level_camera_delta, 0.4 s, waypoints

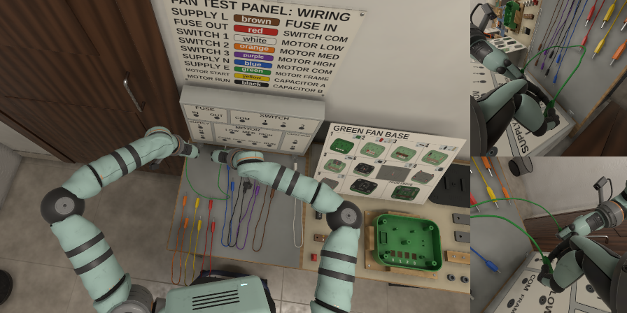R -44 985 383, 7 85 52, -99 0 13, 1, tips 16 29 90, 15 47 92, 5 38 52. L -167 990 399, -22 88 43, -95 -30 13, 1, tips 15 -30 90, 15 -48 91, 5 -38 52. Base. Camera 1146, 0 93 36, 100 0 0

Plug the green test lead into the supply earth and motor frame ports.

R539582521498500500499t500509496i502491495m500500499 L521584523499500505499t502483489i504516488m500500500 B500500500
